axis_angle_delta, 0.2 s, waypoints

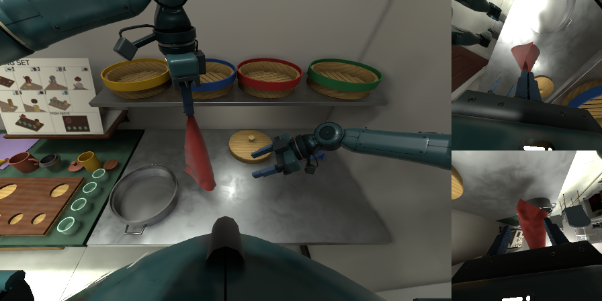R 443 -96 207, 7 80 -60, -100 7 -2, 68. L 447 85 403, 1 0 -100, 94 33 1, 2. Base. Head 0 46. Camera 110 0 611, 70 0 -72, 0 -100 0

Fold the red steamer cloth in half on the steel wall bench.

right position: -0.2 0.2 0.0; rotation: 0.64 -0.22 -0.74 2.3
left position: 0.2 0.2 0.0; rotation: -0.03 0.00 1.00 9.5; gripper: 0.1
base: 0.0 0.0 0.0
head: 0.1 -0.1
